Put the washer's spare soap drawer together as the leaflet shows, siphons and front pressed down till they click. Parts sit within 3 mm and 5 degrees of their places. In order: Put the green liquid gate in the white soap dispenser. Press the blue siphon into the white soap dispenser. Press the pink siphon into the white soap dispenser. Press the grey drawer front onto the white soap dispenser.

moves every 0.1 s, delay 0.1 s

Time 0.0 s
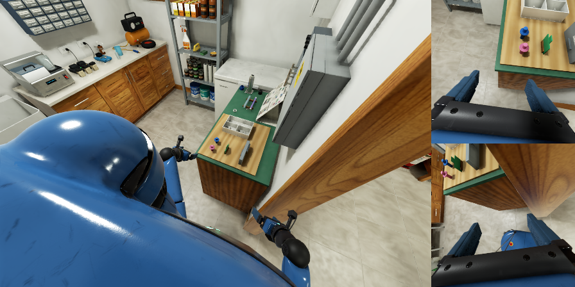C553 R552685287491579561589534470094e537645174 L456685377527576559588506453094e461653266

hold
B500502499
B500506497
B501512495
B501519492
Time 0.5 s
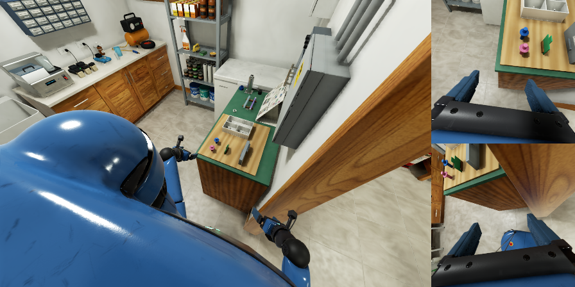C553 R552685288491579561589534470094e537645175 L455685378526576560588506453094e460653266

B501525489
B501530486
B502535484
B502540482
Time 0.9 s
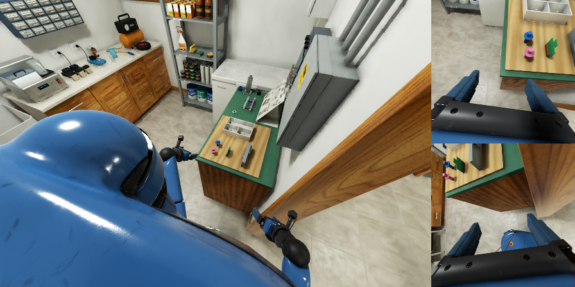C553 R552685287491579561589534470094e539645174 L456685377527576560588506453094e462653265

B502544481
B503548479
B503551477
B503554476
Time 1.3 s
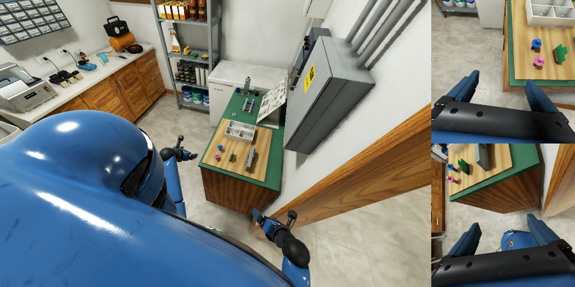C553 R552685288491579561589534470094e540645174 L456685378527576560588506453094e462653265

B503556475
B504556474
B503556475
B503557475
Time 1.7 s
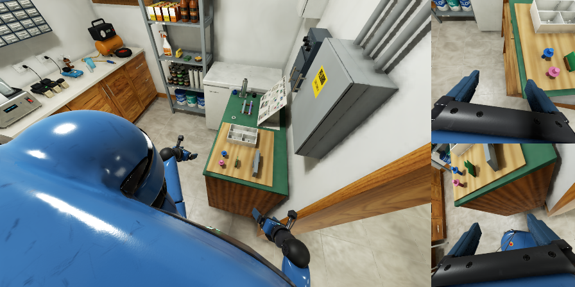C553 R553685287491579561589533470094e541645173 L456685377527576559588506453094e463653264

B503556475
B504554476
B503552477
B503548478
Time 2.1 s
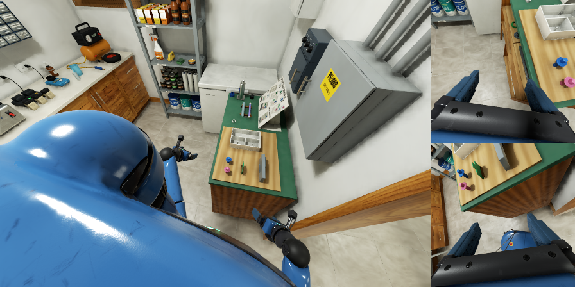C553 R553685287491579561589533470094e541645173 L456685377527576559588506453094e463653264

B502545479
B502541481
B502536484
B502531486
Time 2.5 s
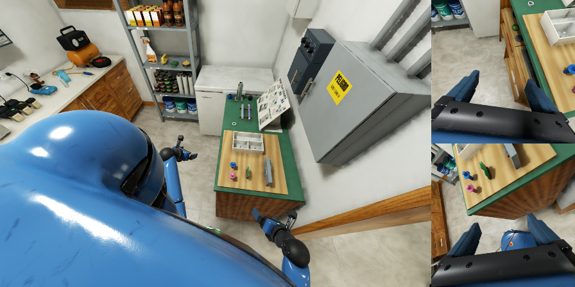C553 R553685287491579561589533470094e540645173 L456685377527576559588506453094e462653265

B501527488
B501521491
B500514494
B500508497
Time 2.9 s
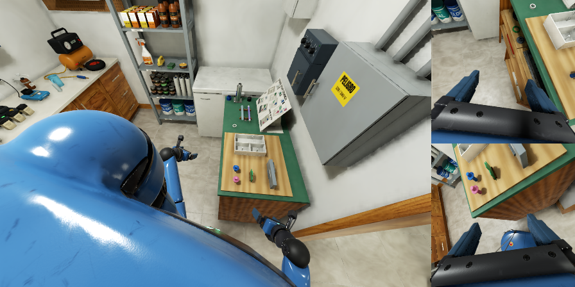C553 R553685287491579561589533470094e539645174 L456685377527576559588506453094e462653265

hold
hold
hold
hold
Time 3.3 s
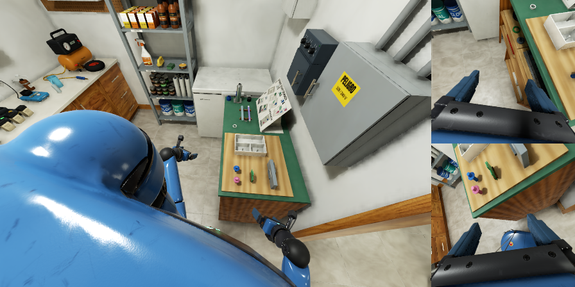C553 R552685287491579561589534470094e537645175 L456685377527576559588506453094e460653267

hold
hold
hold
hold
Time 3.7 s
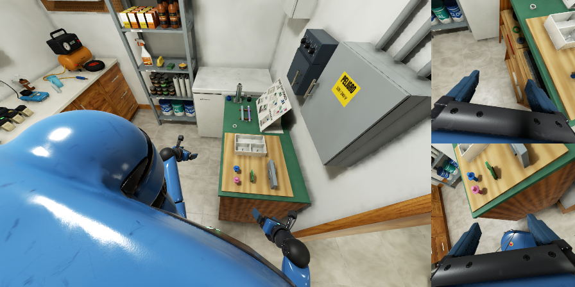C553 R553685287491579561589533470094e538645174 L456685377527576559588506453094e461653266

hold
R503500500500501500500 L507501501502510508500
R505500500500502500500 L513502503504521517500
R507500499500503500500 L519502504506530524500
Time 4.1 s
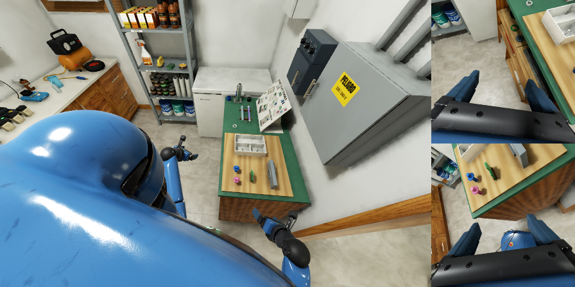C553 R553685287491579561589534469094e537645175 L458685378526577558582514444094e460653267

R508500499500503500500 L524502505507538529500
R509500499500503500500 L526502505507541531500
R510500499500504500500 L526501504508542531500
R510499499500504500500 L527500503508543531500
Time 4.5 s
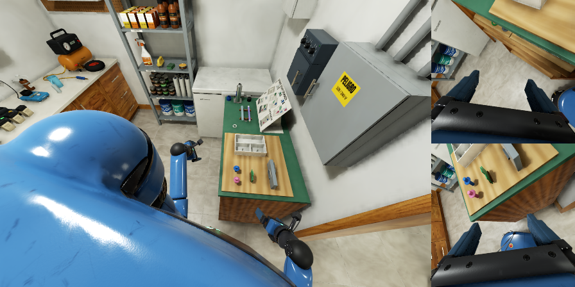C553 R557685287494579561587534465094e535645175 L468686380523582553526547416094e459654270

R509499498500503500500 L527500502508543530500
R509500498500503500500 L527499502508543530500
R509500498500504500500 L527497502508543530500
R509500499500504500500 L528496501507543529500
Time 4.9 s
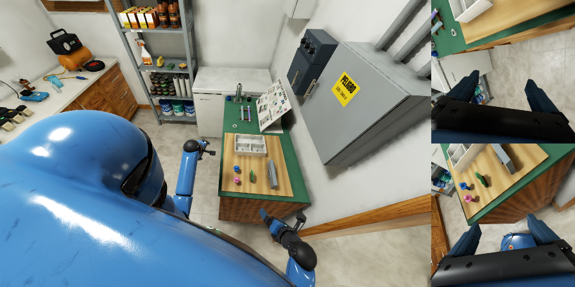C553 R561685286497579561585534460094e533645176 L480686381517585550447551432094e459654274

R510500498500504500500 L528496500507542529500
R510500498500504500500 L529495500507543529500
R509500498500504500500 L529494499507543529500
R509499498500503500500 L529493498507542529500
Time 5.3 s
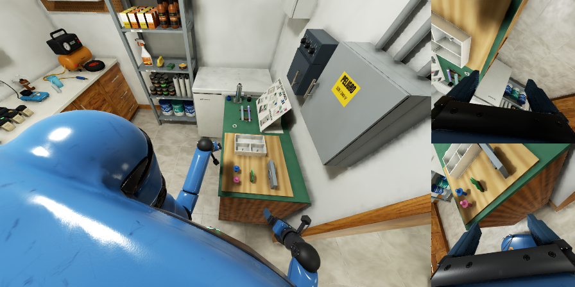C553 R565685285501579562583534455094e531645177 L493684381511586550403519488094e460654278

R509499497500503500500 L530492497507542529500
R509500497500504499500 L531491496506542529500
R509500497500504499500 L531491495506541529500
R509500497500504500500 L531490493507541530500
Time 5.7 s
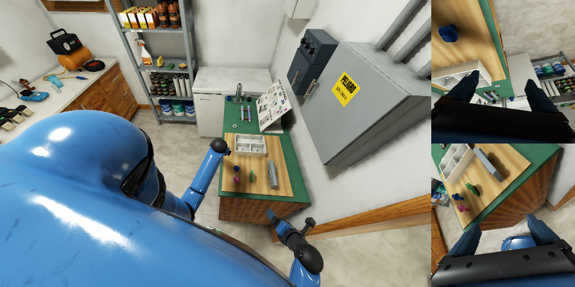C553 R569685284505579561580533451094e530645177 L506680379506584554417474549094e463653281

R509500497500504500500 L531489492507541530500
R509500497500503500500 L532487491506540530500
R509500496500503500500 L532487489507539530500
R509500496500504500500 L532487488507539531500
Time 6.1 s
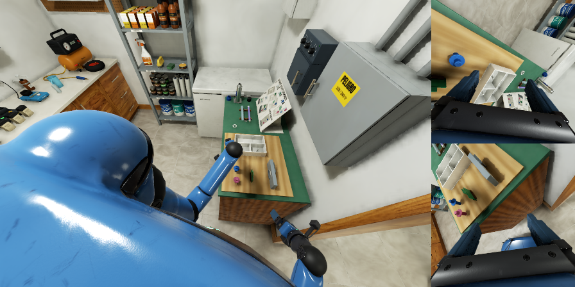C553 R573685283508579561578534447094e528645178 L520675375503580560479442579094e467653283

R508499497500504500500 L532486487507538531500
R509499497500504500500 L532485485507537531500
R509500496500503500500 L531484483508536532500
R508500496500503500500 L531483481508536533500
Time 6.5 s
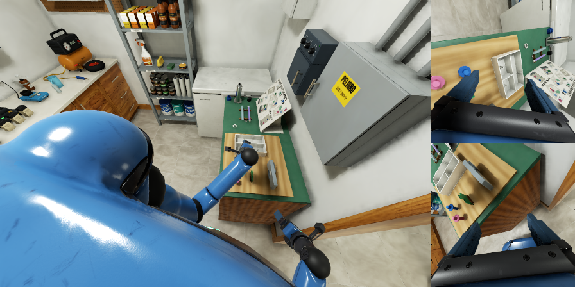C553 R577685281511579561574534442094e526645180 L534669369502574567552442562094e472652284

R508500496500504500500 L531483479508535533500
R509500496500504500500 L531482478509534533500
R509500496500504500500 L529483477509532532500
R507500497 L524485480507526527500
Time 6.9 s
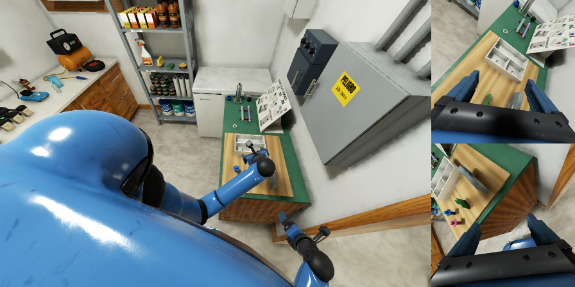C553 R581685280515579560571534438094e524645181 L548661360505566575596476515094e478651283

R505500497500502500500 L517489485506518520500
L509494492503510510500
L503498497501504503500
hold
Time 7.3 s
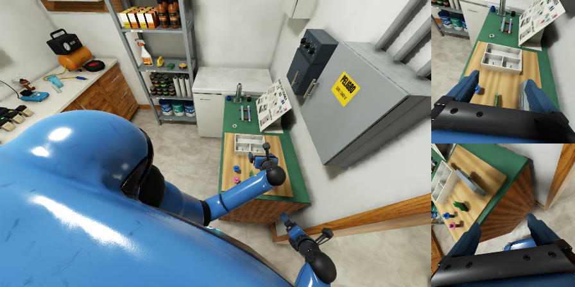C553 R583685279516579560569534436094e523645182 L554657354507562579600500492094e481651282

hold
hold
R500503500e501504500 L500504500e500504500
R500510500e501510500 L500510500e500510500
R500516500e500517500 L499517500e500517500
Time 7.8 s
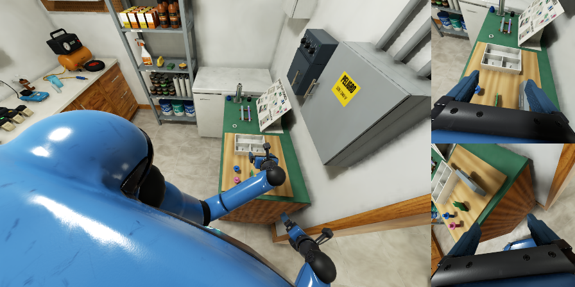C553 R583685279516579560569534436094e523645182 L555657354507561579600500491094e481651281

R500522500e500520500 L500522500e500521500
R500527500e500521499 L500527500e499521500
R500524500e500520499 L500524500e499521500
R500520500e500520500 L500520500e500520500
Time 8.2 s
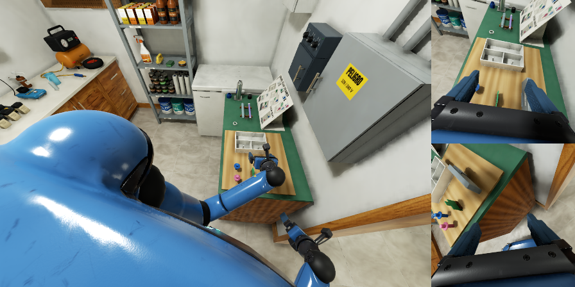C553 R583687279516579560569534436094e523645182 L554659354507561579600500491094e480651281

R500519500e500520500 L500518500e501520500
R500519500e500520500 L500519500e501520500
R500520500e500520499 L500520500e500520500
R500519500e500520499 L500519500e501520500
